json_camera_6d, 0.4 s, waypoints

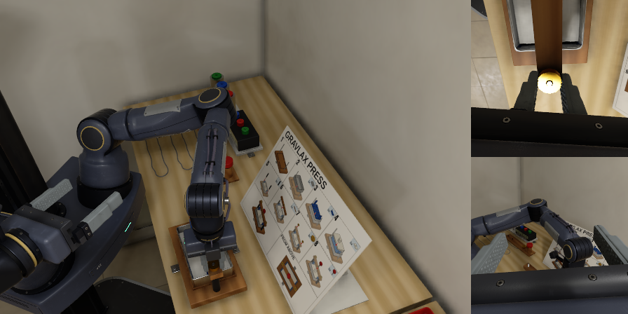R -241 60 694, 49 -55 68, 85 14 -50, 110. L -52 254 1011, 4 74 67, 98 -17 12, 27. Base. Camera 993, -5 -74 -67
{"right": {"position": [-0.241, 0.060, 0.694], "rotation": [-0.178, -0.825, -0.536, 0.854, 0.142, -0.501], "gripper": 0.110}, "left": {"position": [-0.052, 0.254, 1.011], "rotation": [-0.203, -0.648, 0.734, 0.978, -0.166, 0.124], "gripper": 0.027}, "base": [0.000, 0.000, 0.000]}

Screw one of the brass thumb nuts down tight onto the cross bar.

{"right": {"position": [-0.240, 0.060, 0.694], "rotation": [-0.178, -0.826, -0.535, 0.854, 0.141, -0.501], "gripper": 0.110}, "left": {"position": [-0.052, 0.255, 1.012], "rotation": [-0.358, -0.614, 0.704, 0.933, -0.268, 0.240], "gripper": 0.038}, "base": [0.000, 0.000, 0.000]}
